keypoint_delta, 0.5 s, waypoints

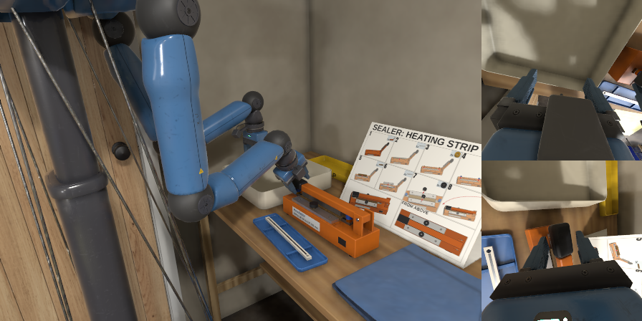R 151 454 1013, 33 78 53, 72 -57 39, 54. L 25 434 1171, 0 100 0, 53 0 -85, 94. Base. Camera 1347, -3 34 94, 100 8 0

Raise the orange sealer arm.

R500500500508493504492506495 B500500500
